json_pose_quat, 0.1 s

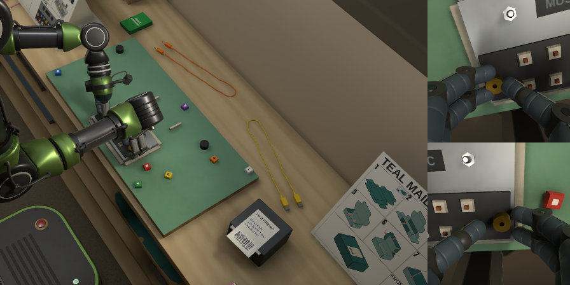R 395 -126 59, 0 0 -100, 5 -100 0, 26, tips 0 -22 145, 12 21 147, -12 21 147. L 399 19 57, 0 1 -100, -34 -94 -1, 4, tips 0 10 144, 12 -12 146, -12 -10 146. Base. Camera -6 -851 1215, 42 42 -80, 80 -60 10
{"right": {"position": [0.395, -0.126, 0.059], "rotation": [0.001, 1.000, 0.023, 0.000], "gripper": 0.026, "thumb": [0.000, -0.022, 0.145], "index": [0.012, 0.021, 0.147], "middle": [-0.012, 0.021, 0.147]}, "left": {"position": [0.399, 0.019, 0.057], "rotation": [0.003, -0.985, 0.171, 0.000], "gripper": 0.004, "thumb": [0.000, 0.010, 0.144], "index": [0.012, -0.012, 0.146], "middle": [-0.012, -0.010, 0.146]}, "base": [0.000, 0.000, 0.000]}

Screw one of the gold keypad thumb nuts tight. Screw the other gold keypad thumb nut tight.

{"right": {"position": [0.396, -0.126, 0.059], "rotation": [0.001, 1.000, 0.022, -0.001], "gripper": 0.024, "thumb": [0.000, -0.020, 0.145], "index": [0.012, 0.019, 0.147], "middle": [-0.012, 0.018, 0.147]}, "left": {"position": [0.400, 0.019, 0.057], "rotation": [0.002, -0.985, 0.173, 0.000], "gripper": 0.000, "thumb": [0.000, -0.010, 0.133], "index": [0.012, 0.007, 0.137], "middle": [-0.012, 0.004, 0.140]}}
